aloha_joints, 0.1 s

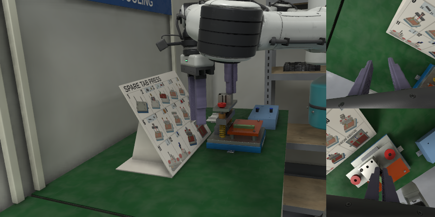R joints 108 22 -98 100 -74 86 110, 420 -51 193, 0 0 -100, -55 -83 0, 7. L joints 91 71 -80 124 97 -99 -78, 360 299 178, 0 0 -100, 75 -67 0, 39. Torso joints 335. Base. Camera -11 934 370, 59 -78 -22, -80 -60 -6
[1.596, 1.237, -1.395, 2.168, 1.693, -1.730, -1.357, 0.30, 1.881, 0.378, -1.710, 1.745, -1.289, 1.502, 1.924, 0.05, 0.335, 0.000, 0.000, 0.000]

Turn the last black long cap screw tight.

[1.597, 1.236, -1.394, 2.166, 1.694, -1.731, -1.358, 0.30, 1.926, 0.368, -1.760, 1.739, -1.250, 1.463, 2.381, 0.00, 0.334, 0.000, 0.000, 0.000]
